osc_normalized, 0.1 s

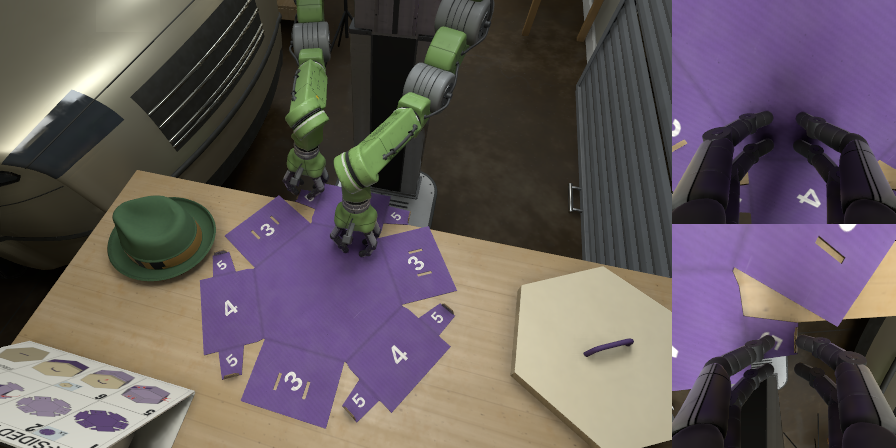R 425 -134 20, 1 -14 -99, -1 -99 14, 22, tips 19 -17 147, 18 21 147, -18 20 147, -18 -20 147. L 564 41 20, 10 0 -100, -1 -100 0, 24, tips 18 20 147, 18 -20 147, -18 -19 147, -18 19 147. Base. Camera 1042 182 868, -52 -20 -83, -27 96 -6

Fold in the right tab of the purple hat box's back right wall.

[0.001, 0.014, 0.002, 0.050, 0.002, -0.001, 0.64, 0.000, 0.000, 0.000, 0.000, 0.000, 0.000, 0.000, 0.000, 0.000, 0.000, 0.000, 0.000, 0.000, 0.000, 0.000, 0.000, 0.000, 0.000, 0.61, 0.000, 0.000, 0.000, 0.000, 0.000, 0.000, 0.000, 0.000, 0.000, 0.000, 0.000, 0.000, 0.000, 0.000, 0.000]
